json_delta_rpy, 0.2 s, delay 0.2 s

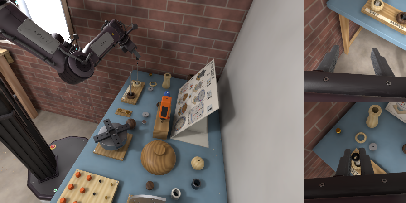R 606 8 236, 61 5 -79, 9 -100 0, 15. L 354 148 158, 73 -15 -67, -20 -98 0, 60. Base. Camera 267 -805 680, 37 64 -67, 90 -44 8

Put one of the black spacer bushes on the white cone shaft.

{"right": {"position": {"x": 0.4, "y": -0.3, "z": -5.8}, "grip": 0.09}}
